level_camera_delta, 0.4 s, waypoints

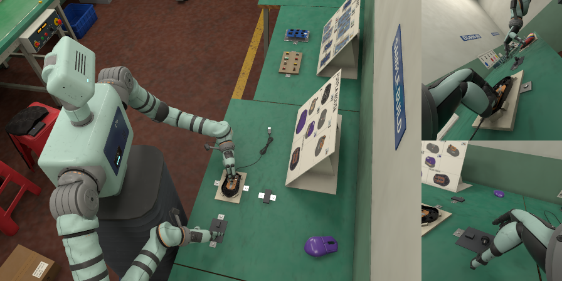R -158 1185 556, 21 82 54, 94 -2 -34, 58, tips 13 -10 103, 12 85 105, 5 36 62. L -75 1217 793, 4 82 -57, -26 56 79, 0, tips 18 -37 67, 14 -42 105, 5 -36 62. Base. Camera 1238, -10 77 63, 99 13 0

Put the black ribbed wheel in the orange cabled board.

R510506500500500500479t500517501i500489500m500500500 L500493498502500501500t501501500i503512494m500500500 B500500500
